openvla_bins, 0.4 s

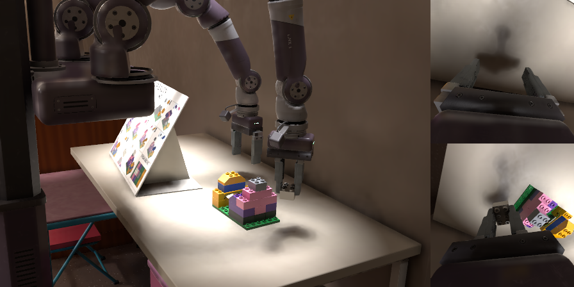R 163 98 1044, 0 96 27, -95 -9 29, 30. L 92 34 1401, -1 96 27, -51 -24 83, 94. Base. Camera 481, 2 -96 -27

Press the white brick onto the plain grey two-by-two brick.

104 88 139 129 50 105 56 128 128 128 128 128 128 254 128 128 128
